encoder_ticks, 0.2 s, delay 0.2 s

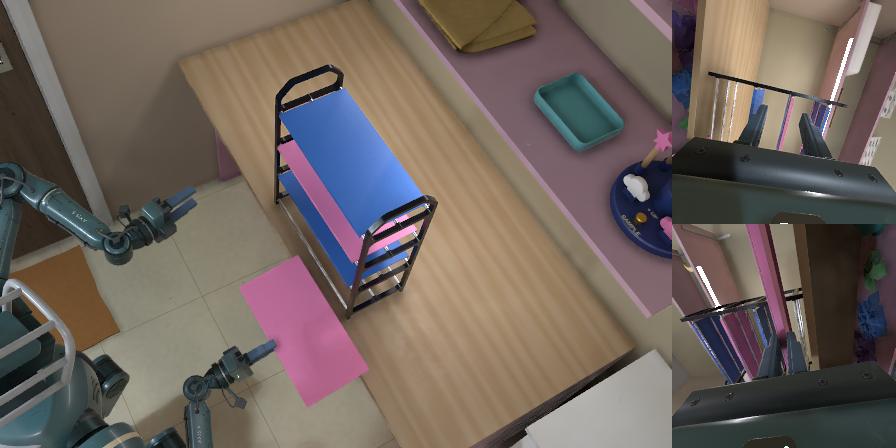R joints 15 35 -47 118 -61 -68 -7, 513 -211 24, 95 -25 17, 16 -5 -99, 10. L joints 111 42 -99 122 18 -80 3, 565 134 259, 100 2 -6, 6 0 100, 45. Torso joints 188. Base. Camera 102 -654 1728, 40 30 -87, 71 -70 8
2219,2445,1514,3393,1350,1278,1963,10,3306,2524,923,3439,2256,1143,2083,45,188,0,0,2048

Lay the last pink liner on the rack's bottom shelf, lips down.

2303,2245,1441,3254,1274,1257,1912,0,3306,2524,923,3440,2255,1144,2083,45,188,0,0,2048
